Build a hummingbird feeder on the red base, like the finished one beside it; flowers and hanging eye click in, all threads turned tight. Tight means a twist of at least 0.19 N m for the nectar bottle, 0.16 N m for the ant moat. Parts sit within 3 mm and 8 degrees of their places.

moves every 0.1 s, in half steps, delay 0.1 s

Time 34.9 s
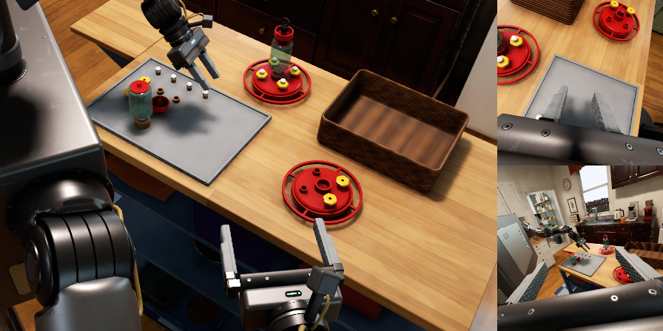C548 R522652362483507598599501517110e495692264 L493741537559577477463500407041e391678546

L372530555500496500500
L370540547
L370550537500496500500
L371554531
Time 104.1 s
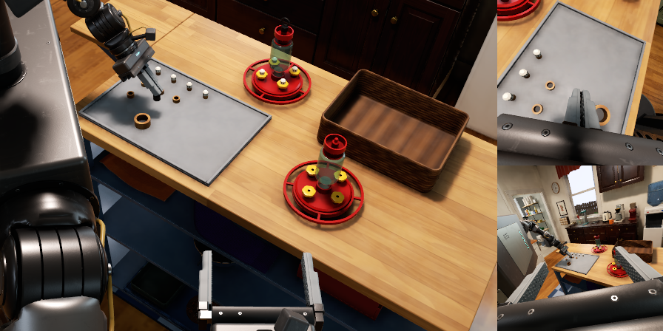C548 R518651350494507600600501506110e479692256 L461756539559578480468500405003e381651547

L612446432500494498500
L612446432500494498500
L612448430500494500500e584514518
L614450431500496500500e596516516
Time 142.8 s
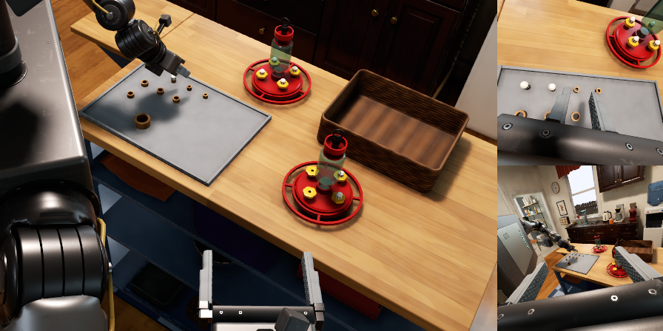C548 R518651350494507600600501506110e479692256 L472755562546576547575495434028e398656552

L454520537514510498500
L474512523508506499500
L488506510
hold
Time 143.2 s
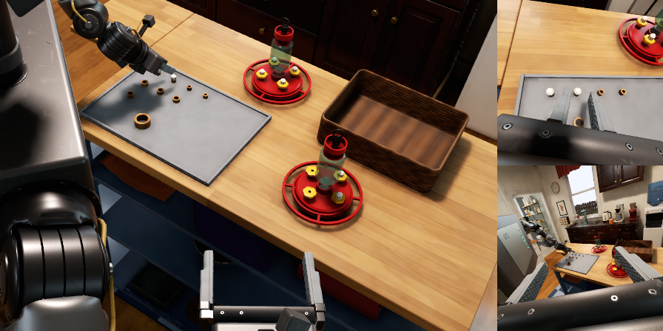C548 R518652350494507600600501506110e479692256 L464758569549571550571500430028e391657550

hold
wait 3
L502502502
hold
hold
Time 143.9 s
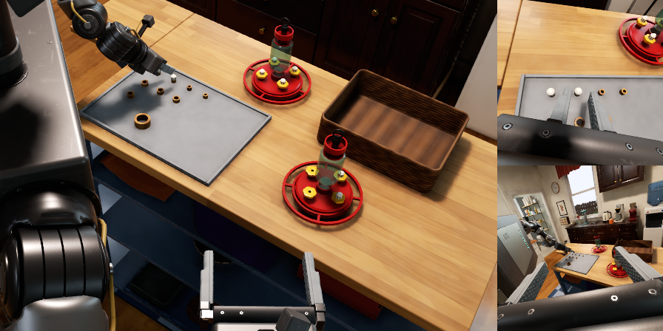C548 R518652350494507600600501506110e479692256 L463759569549571550571500430028e391657550

hold
L508516509
L517532517502500498500
L522542521
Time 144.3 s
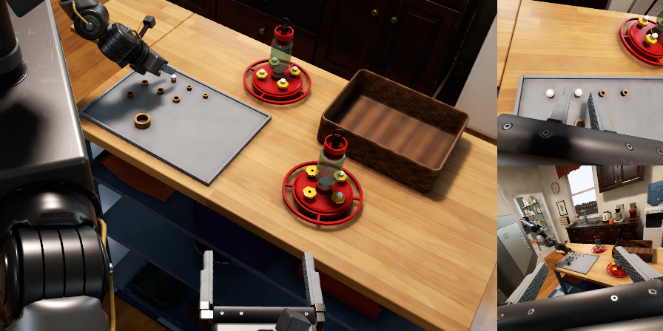C548 R518652350494507600600501506110e479692256 L464760570550571550571500430028e392658550

L520542519
L513532514
L505522507500500500472
hold
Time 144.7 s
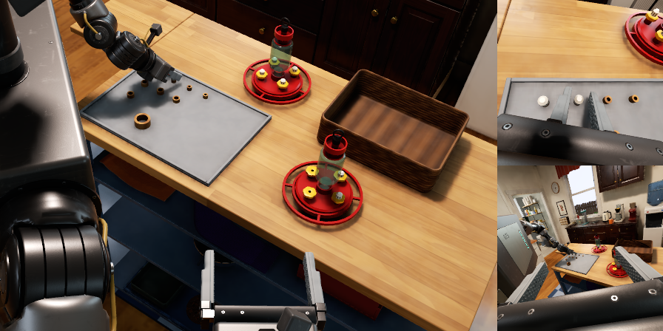C548 R518652350494508600600501506110e479692256 L468768574550570550571500430028e400663551

L498504498
hold
hold
hold
L500498500
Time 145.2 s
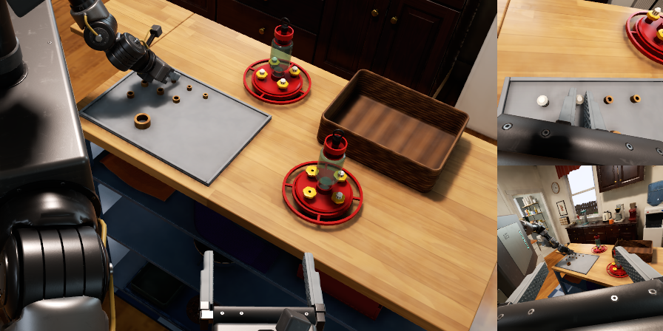C548 R518652350494507600600501506110e479692256 L468769574550570550571500430014e401664551

L502476498
L509456492500504500500
L534450472500516500500
L562464447500530500500
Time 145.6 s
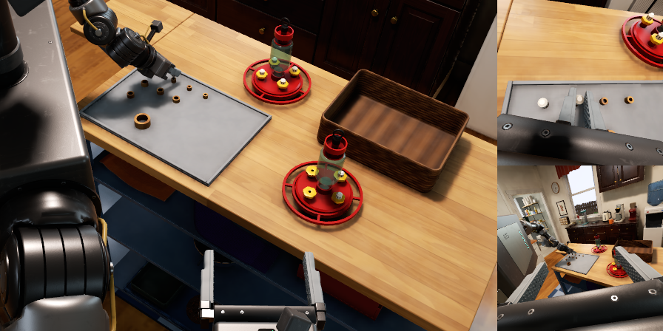C548 R518652350494508600600501506110e479692256 L469763573551570549570500428014e398662551

L585476426500540500500
L593484419500544500500
L595486416500546500500
L596486412500548500500
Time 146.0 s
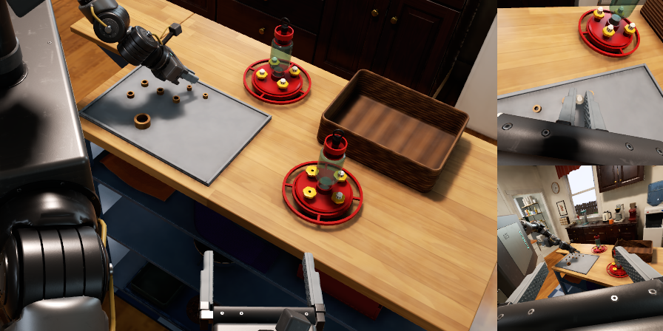C548 R518652350494507600600501506110e479692256 L484759559562570535549500413014e400661551

L592486413500546500500
L592486413498546500500
L594488412498548500500e571504502
L593492415500548500500
